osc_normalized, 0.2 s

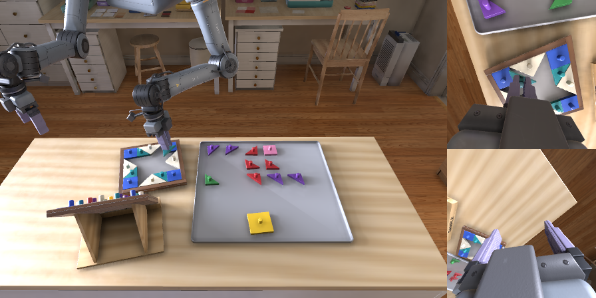R 581 -50 210, 0 0 -100, -16 -99 0, 94. L 361 293 76, -2 18 -98, 99 14 0, 12. Camera 952 837 788, -64 -34 -69, -45 89 -1

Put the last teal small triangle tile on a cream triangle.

[0.000, 0.000, 0.000, 0.000, 0.000, 0.000, -1.00, 0.005, -0.010, -0.001, -0.002, -0.001, 0.009, 1.00]
